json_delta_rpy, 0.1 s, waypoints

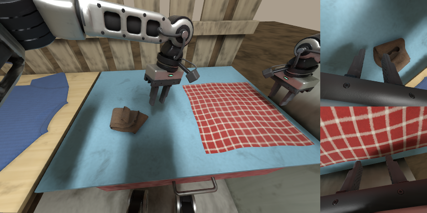R 495 -473 197, 2 -24 -97, 99 12 -1, 46. L 406 29 240, -16 24 -96, -59 76 29, 33. Base. Head 3 46. Camera 121 4 505, 69 4 -72, 5 -100 0

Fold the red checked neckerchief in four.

{"right": {"position": {"x": 0.1, "y": 0.9, "z": -0.6}, "rotation": {"roll": 0.2, "pitch": -0.3, "yaw": 0.8}}, "left": {"position": {"x": 14.7, "y": -54.7, "z": 1.7}, "rotation": {"roll": -7.5, "pitch": -2.7, "yaw": 21.1}, "grip": 0.38}, "base": {"forward": 0.3, "left": 0.4, "turn_left": 0.0}}
